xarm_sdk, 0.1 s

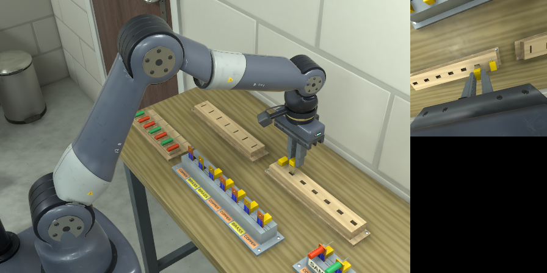R 562 -159 74, 0 0 -100, 8 100 0, 14. Base. Camera -112 -703 827, 47 62 -62, 77 -63 -4
arm.set_servo_cartesian([562.1, -158.5, 74.2, -179.9, 0.1, 175.2])
arm.set_gripper_position(107)
base.move(0.0, 0.0, 0.0)

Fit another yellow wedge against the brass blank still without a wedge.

arm.set_servo_cartesian([553.1, -149.9, 88.5, -179.9, 0.1, 175.2])
arm.set_gripper_position(0)
base.move(0.0, 0.1, 0.0)
